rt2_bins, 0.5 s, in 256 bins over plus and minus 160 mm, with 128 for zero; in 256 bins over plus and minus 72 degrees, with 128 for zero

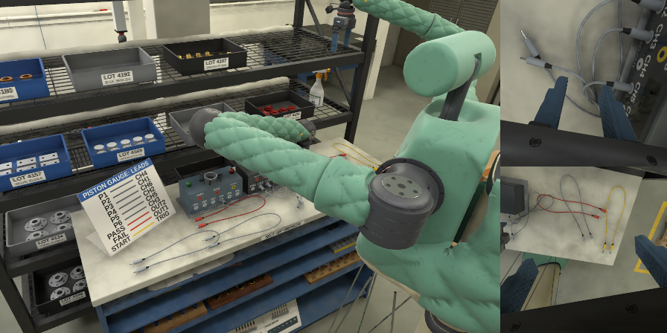R 599 -589 552, 0 0 -100, 0 -100 0, 110. L 562 -224 94, 6 15 -99, 93 -37 0, 36. Camera -20 901 957, 49 -68 -55, -80 -60 3

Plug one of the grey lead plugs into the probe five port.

0 128 128 128 128 128 128 0 110 136 125 124 130 204 171
